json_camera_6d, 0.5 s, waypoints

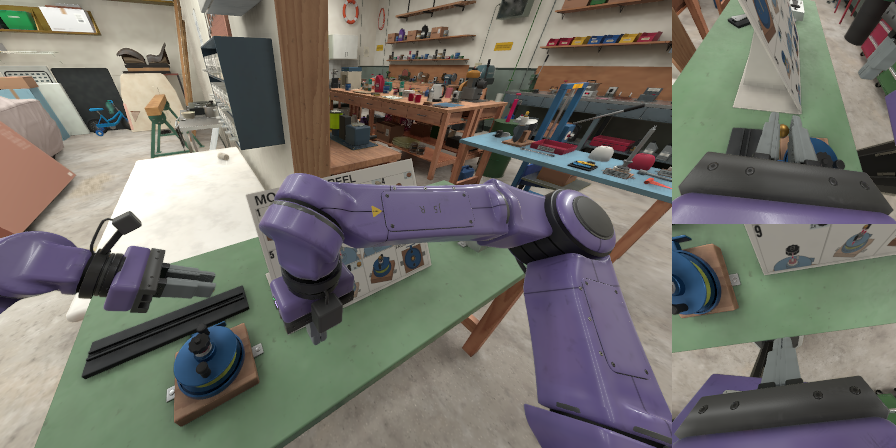R -30 164 345, -1 81 59, 86 -30 42, 0. L -239 111 412, 74 28 62, 42 54 -74, 17. Base. Camera 494, 0 -81 -58
{"right": {"position": [-0.030, 0.164, 0.345], "rotation": [-0.517, -0.511, 0.687, 0.856, -0.295, 0.425], "gripper": 0.000}, "left": {"position": [-0.239, 0.111, 0.412], "rotation": [0.533, -0.798, -0.281, 0.415, 0.536, -0.735], "gripper": 0.017}, "base": [0.000, 0.000, 0.000]}

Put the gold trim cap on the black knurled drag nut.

{"right": {"position": [-0.030, 0.164, 0.345], "rotation": [-0.517, -0.511, 0.686, 0.856, -0.296, 0.424], "gripper": 0.005}, "left": {"position": [-0.251, 0.167, 0.349], "rotation": [0.569, -0.731, -0.377, 0.210, 0.572, -0.793], "gripper": 0.010}, "base": [0.000, 0.000, 0.001]}
